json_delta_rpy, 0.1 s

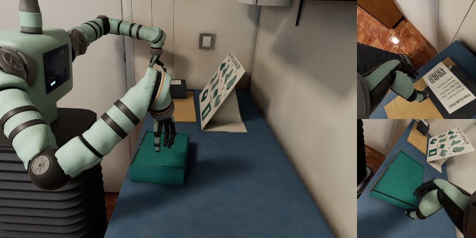R 473 -232 995, -8 -19 -98, 40 89 -21, 37, tips 13 15 104, 18 64 105, 3 64 106. L 397 493 992, 56 8 -82, 81 12 57, 44, tips 13 -11 104, 17 -67 105, 3 -67 105. Base. Camera 533 -883 1382, -2 91 -42, 100 4 2

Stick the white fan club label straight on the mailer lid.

{"left": {"position": {"x": -2.2, "y": 10.5, "z": -1.8}, "rotation": {"roll": -0.1, "pitch": -0.1, "yaw": -1.4}}}
